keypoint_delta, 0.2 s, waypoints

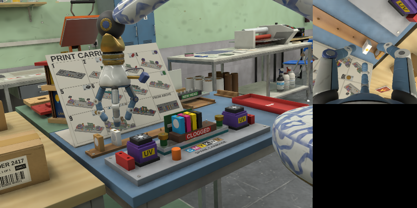R -128 235 812, -4 100 -3, -80 -5 -59, 60, tips 0 -33 147, 36 20 146, -35 20 146. Base. Camera 304, -2 24 97, 100 8 0

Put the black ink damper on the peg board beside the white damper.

R524456496500499498507501503t500500500i496498500m504498500 B501500501
